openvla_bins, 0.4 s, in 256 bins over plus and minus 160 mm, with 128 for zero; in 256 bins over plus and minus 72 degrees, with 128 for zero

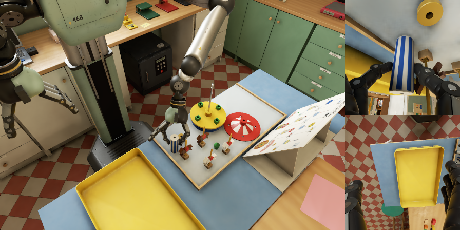R -331 6 550, 1 65 76, 78 -48 40, 126, tips 0 -75 145, 23 74 147, 0 74 147, -23 74 147. L 7 107 888, -9 95 29, 99 11 -5, 30, tips 0 25 145, 23 -96 135, 0 -22 146, -23 -97 133. Base. Camera 811, -2 -65 -76

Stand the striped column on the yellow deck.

128 128 128 128 128 128 255 128 128 128 128 128 128 128 128 128 128 128 128 128 117 114 128 128 128 30 128 128 128 128 133 131 128 128 129 128 135 133 128 128 128
